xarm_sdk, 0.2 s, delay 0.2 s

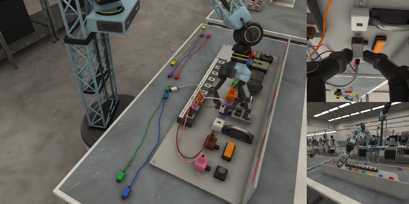R 680 -518 138, -15 -48 -86, 96 -29 0, 12, tips 0 -19 174, 30 96 176, 0 16 176, -30 95 176. Base. Camera 528 -1200 773, -13 71 -69, 98 18 0
arm.set_servo_cartesian([679.6, -517.8, 137.9, 179.9, 30.2, 72.8])
arm.set_gripper_position(69)
arm.move_thumb(0.0, -19.4, 174.3)
arm.move_index(30.3, 95.6, 175.6)
arm.move_middle(0.0, 16.3, 176.2)
arm.move_ring(-30.3, 95.1, 175.8)
base.move(0.0, 0.0, 0.0)

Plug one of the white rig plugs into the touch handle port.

arm.set_servo_cartesian([680.0, -519.8, 96.6, 179.6, 30.7, 73.1])
arm.set_gripper_position(2)
arm.move_thumb(0.0, 15.6, 154.9)
arm.move_index(30.3, 95.5, 175.6)
arm.move_middle(0.0, -33.8, 141.3)
arm.move_ring(-30.3, 95.9, 175.9)
